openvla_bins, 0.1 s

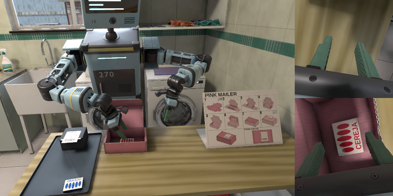R -123 184 1000, 43 78 46, 3 50 -87, 70. L 101 110 1051, -24 92 30, -7 -32 94, 40. Base. Camera 1440, -2 -91 -40

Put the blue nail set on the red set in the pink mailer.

117 127 119 129 128 129 163 128 128 128 128 128 128 92 128 128 128
